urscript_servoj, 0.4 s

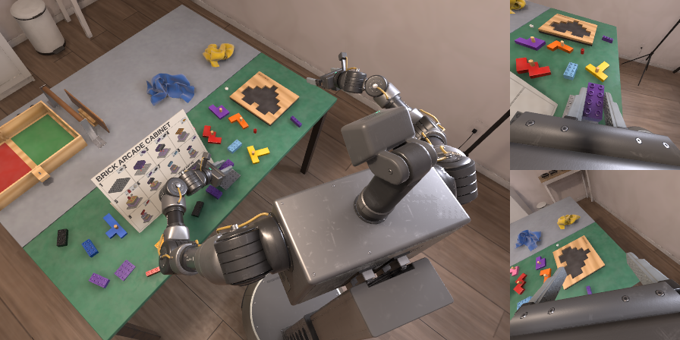R joints 42 36 -34 84 -34 -41 -115, 744 -319 284, 81 12 -57, 14 -99 0, 110. L joints 19 26 -20 79 -56 -8 -160, 560 163 119, 42 -74 -53, -87 -49 1, 30. Torso joints 866. Base. Camera -110 324 1297, 45 -20 -87, -35 -94 3
servoj([0.7291, 0.6247, -0.5884, 1.4621, -0.5931, -0.7097, -2.0053]) # right
rq_move(0) # right
servoj([0.3367, 0.4497, -0.3411, 1.3777, -0.9692, -0.1442, -2.7908]) # left
rq_move(184) # left
set_torso([0.866])
set_base([0.000, 0.000, 0.0000])

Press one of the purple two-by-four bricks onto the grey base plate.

servoj([0.3817, 0.4327, -0.5185, 1.1322, -0.8184, 0.0131, -2.9241]) # left
rq_move(255) # left
set_base([0.000, 0.000, 0.0005])
